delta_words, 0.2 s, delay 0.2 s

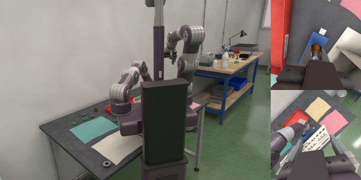R 212 294 1361, -11 84 53, 98 1 20, 94. L 87 699 1487, 0 100 0, 87 0 -49, 32. Base. Camera 761, -1 34 94, 100 4 0

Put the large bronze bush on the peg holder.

R right 0 L down 19 near 1 close 6 B500500500
